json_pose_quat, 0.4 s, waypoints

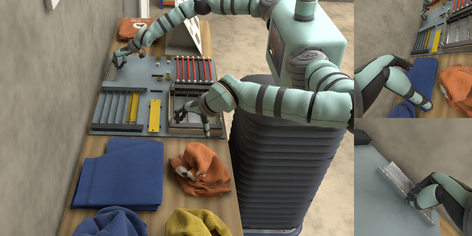R 696 -327 26, 17 0 -98, 98 -1 17, 0, tips 12 35 104, 17 43 106, 5 43 105. L 393 332 260, -1 0 -100, -77 64 0, 81, tips 13 10 103, 18 -89 104, 3 -90 105. Base. Camera 477 1063 927, -4 -75 -66, -100 1 5
{"right": {"position": [0.696, -0.327, 0.026], "rotation": [0.062, 0.708, 0.701, 0.062], "gripper": 0.000, "thumb": [0.012, 0.035, 0.104], "index": [0.017, 0.043, 0.106], "middle": [0.005, 0.043, 0.105]}, "left": {"position": [0.393, 0.332, 0.260], "rotation": [0.003, 0.422, -0.906, -0.001], "gripper": 0.081, "thumb": [0.013, 0.010, 0.103], "index": [0.018, -0.089, 0.104], "middle": [0.003, -0.090, 0.105]}, "base": [0.000, 0.000, 0.000]}

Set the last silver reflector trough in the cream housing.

{"right": {"position": [0.696, -0.327, 0.046], "thumb": [0.018, 0.066, 0.084], "index": [0.015, 0.024, 0.095], "middle": [0.003, 0.026, 0.094]}, "left": {"position": [0.392, 0.332, 0.260]}}
